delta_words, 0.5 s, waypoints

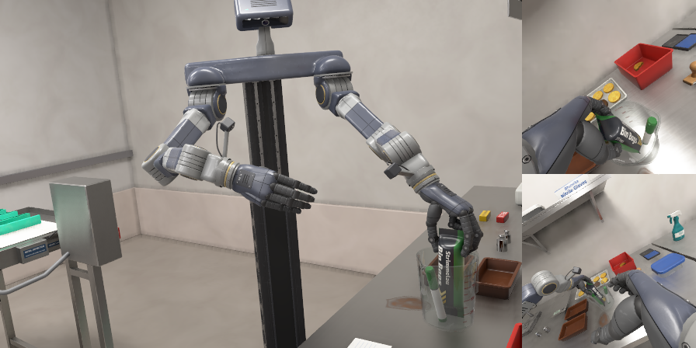R 60 233 1010, 83 42 36, 40 0 -92, 85, tips 15 -4 125, 21 97 126, 4 96 126, -12 97 122, -28 96 106. L 368 377 961, -4 99 -11, -75 4 66, 43, tips 15 -18 125, 24 -77 126, 6 -75 125, -10 -42 56, -22 -42 51. Camera 531, -2 19 98, 100 9 0

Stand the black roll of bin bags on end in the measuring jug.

R right 0 close 1t500501500i500500500m500500500r500499500l500502500 L right 1 down 3 tipaway 0 open 11t500507500i500494500m500494500r500500501l500500502
